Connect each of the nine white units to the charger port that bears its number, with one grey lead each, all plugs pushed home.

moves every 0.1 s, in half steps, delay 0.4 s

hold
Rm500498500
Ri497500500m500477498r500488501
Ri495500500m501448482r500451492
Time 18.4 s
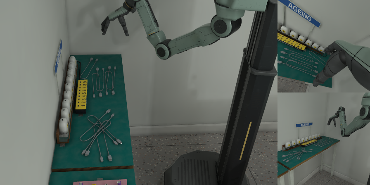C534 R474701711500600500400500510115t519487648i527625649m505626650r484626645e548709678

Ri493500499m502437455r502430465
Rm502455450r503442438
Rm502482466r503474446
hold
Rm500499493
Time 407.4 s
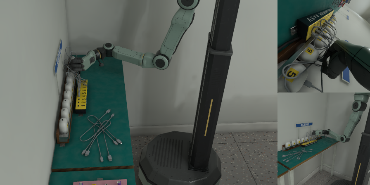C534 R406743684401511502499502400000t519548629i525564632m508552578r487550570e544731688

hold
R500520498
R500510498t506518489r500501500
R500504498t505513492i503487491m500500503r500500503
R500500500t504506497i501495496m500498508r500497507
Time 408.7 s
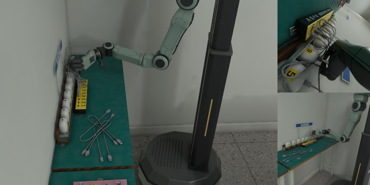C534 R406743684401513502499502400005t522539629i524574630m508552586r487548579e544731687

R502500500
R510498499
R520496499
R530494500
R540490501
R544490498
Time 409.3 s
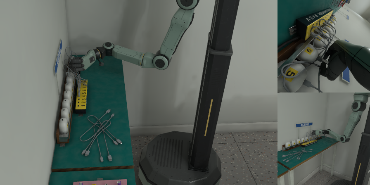C534 R407742683401513502499502400004t522539629i524574630m508552589r487548580e545732687

R540490499
R524494501
hold
hold
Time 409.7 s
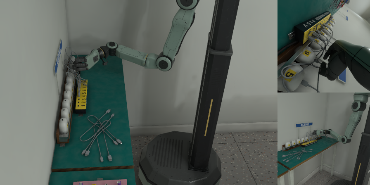C534 R414741684401513502499503400004t522539629i524574630m508552589r487548580e553733685

hold
R500498498
R500488500e500490500
R500474500e500474500
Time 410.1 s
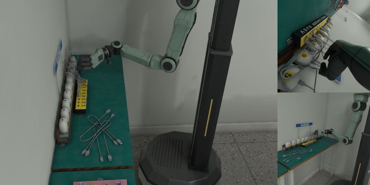C534 R419740683401513502499503400004t522539629i524574630m508552589r487548580e556734684

R500462500e500462500
R500460500e500458500
R500466500e500462500
R500482500e500478500
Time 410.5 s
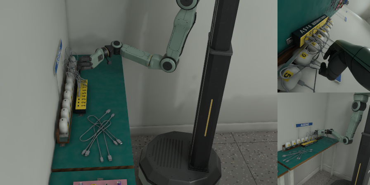C534 R419738683401513502499502400004t522539629i524574630m508552589r487548580e556731684

hold
hold
hold
hold
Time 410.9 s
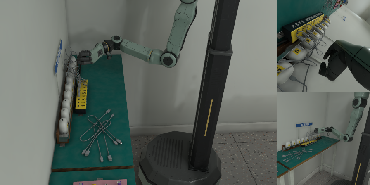C534 R419730683401513502499503400004t522539629i524574630m508552589r487548580e556724684

R506492485499494496500
R511488464501488492500
R509500434502482484500
R503520407502474473500
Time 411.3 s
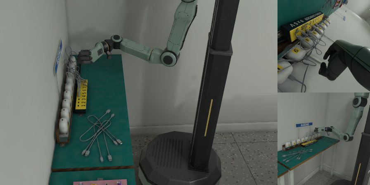C534 R419730683401513502499502400004t522539629i524574630m508552589r487548580e556724684

R502534397506470469500
R504544397506470469500
R509546400508472469500
R515546401510474466500
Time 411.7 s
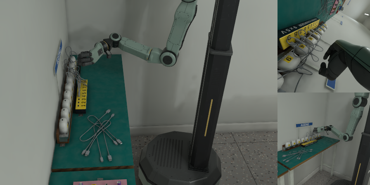C534 R421731669404525488513503401004t522539629i524574630m508552589r487548580e552723684

R521548402513474464500
R525550404515474464500
R531548405517474465500
R538548406519474463500
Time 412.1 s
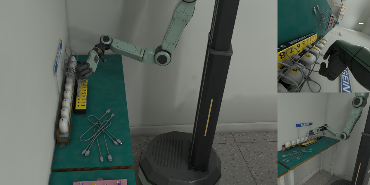C534 R423742645417549472534503406004t522539629i524574630m508552589r487548580e542721682

R546546409523474463500
R553542412527474462500
R559538417531476461500
R564532423533476463500
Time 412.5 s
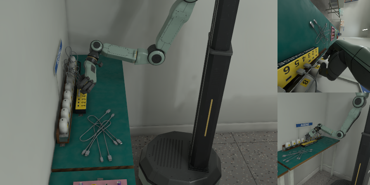C534 R431754624440573466553504415004t522539629i524574630m508552589r487548580e531717675

R567526432536476467500
R571520442540476468500
R572512454540478470500
R570506466541478472500
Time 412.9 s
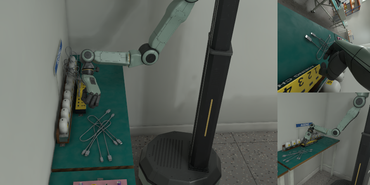C534 R445764605470593478569505428004t522539629i524574630m508552589r487548580e520710663

R566504481543478472500
R562500494541478474500
R543500506528484480500
R524502515516490486500
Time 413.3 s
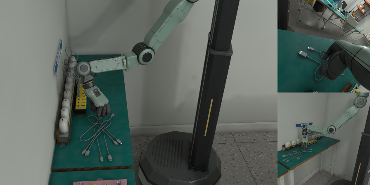C534 R464768596496599509584509446004t522539629i524574630m508552589r487548580e513701647

R512502514509494491500
R505502509503496495500
R503502506502498498500
hold
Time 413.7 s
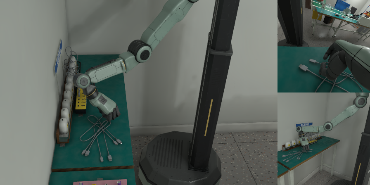C534 R473768598506596528590507457004t522539629i524574630m508552589r487548580e509692637

hold
hold
hold
R503508504500492500500
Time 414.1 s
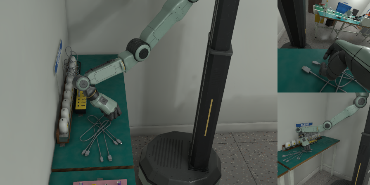C534 R474769599508595531591505459004t522539629i524574630m508552589r487548580e508690636

R505518507500484500500
R505526505500488500500
R503530506
R501524506
R501516506
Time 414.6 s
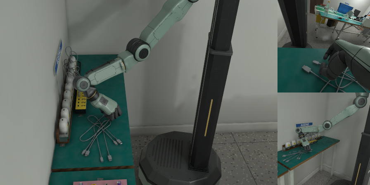C534 R475772600506595531594505465004t522539629i524574630m508552589r487548580e508690635

hold
hold
hold
Rt500501500i500499500
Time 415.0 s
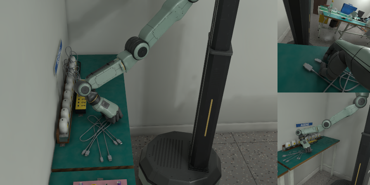C534 R475776601506595531594505466004t522539629i524574630m508552589r487548580e506687634

Rt500504500i500495500
hold
Rt500504500i501495500
Rt500503500i501495500
Rt500503500i501495500
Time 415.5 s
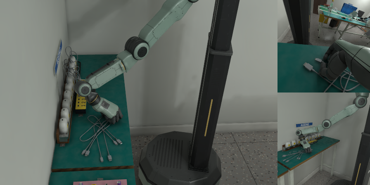C534 R475776601506595531594505466002t522541629i524572630m508552589r487548580e506687634

Rt500504500i500495500
Rt500504500
Rt500504500i500499500
Rt501502498i501497498
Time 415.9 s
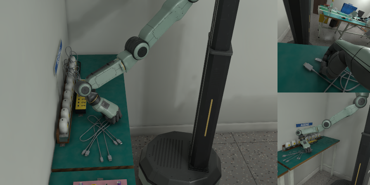C534 R475776601506595531594505466000t522545629i525565631m508552589r487548580e506687634

R500502500t501505496i501493496m500500497r500500497
Rt501508495i502491494m500500496r500500496
Rt500506497i501494497m500500496
R500496500t500504498i501496498m500500496r500500497
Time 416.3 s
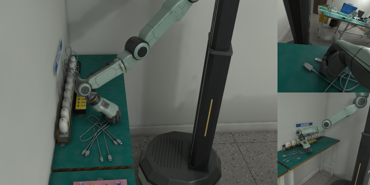C534 R475776601506595531594505466000t522547630i525564631m508552589r487548580e506687634

R500490498m500500496r500500497
R499484496m500500496r500500497
R499478492m500500496r500501497
R499478492m500500496r500501497
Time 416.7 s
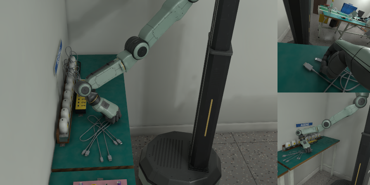C534 R475776601506595531594505466000t522546629i525564631m508552584r487548575e506687634

R499480494
R499486496m500501498r500501498
R500492498
R500496498
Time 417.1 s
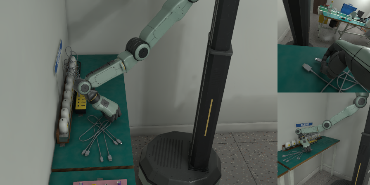C534 R475771599506595531594505466000t522546629i525564631m508552578r487549571e507689634

Rr500501499
hold
hold
R488488487497502505500
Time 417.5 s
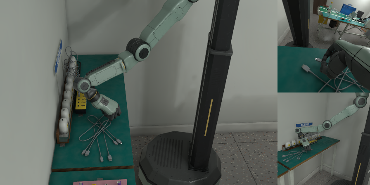C534 R475770599506595531594505466000t522546629i525564631m508553577r487550569e508689634

R472476474491506511500
R454466456483514523500
R438460444476520532500i501495497
R431458441473522536500
R430460445471524536500t501505497i501494497m500501499
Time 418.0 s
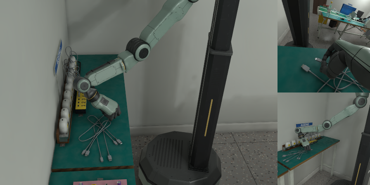C534 R471767596503596528593508464000t522546629i525564631m508553577r487551569e507689634

R431462451467524537500t501506497r500501499
R432462457467524537500t501507496i501493496
R433460465467524537500t501508495i501492495
R435458470465524537500t501509495i501491495
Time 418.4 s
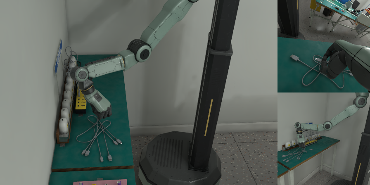C534 R458759584484598512583520448000t522546629i525564631m508553577r487551569e510693637

R438456478465522537500
R441452484465522537500
R444450489465522537500
R447448497465520537500
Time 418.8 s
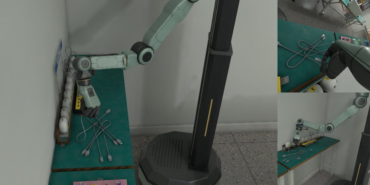C534 R441750574458591494565525428000t522546629i525563631m508554576r487552568e515700643

R452450507465520539500
R458454516465522539500
R463464527465522537500
R469480537467522537500
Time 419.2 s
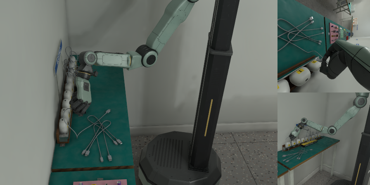C534 R427738570434573482545519413000t522546629i525563631m508554576r487552568e521707649

R478520547472524534500
R489556550479524527500
R497560537490516515500
R503546522499508506500
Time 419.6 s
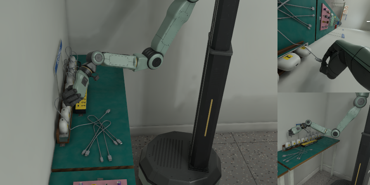C534 R417727574414546478527505404000t522546629i525563631m508554576r487552568e531714657

R503528510500504502500
R503516504t501506497i501494496m500500499
R500508502t501504498i501496497
Rm500499500
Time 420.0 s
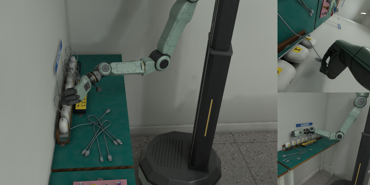C534 R415736583405530486513496401000t522546629i525563631m508554576r487552568e539719662

hold
R500500500m500500501
hold
hold
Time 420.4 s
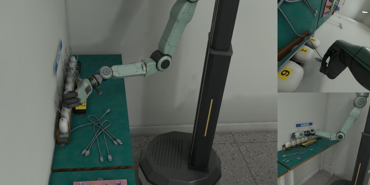C534 R415739584405529488512496401000t522546629i525563631m508554575r487552568e540719662

hold
R500502500501504504500
R500506498501508508500
R500510498
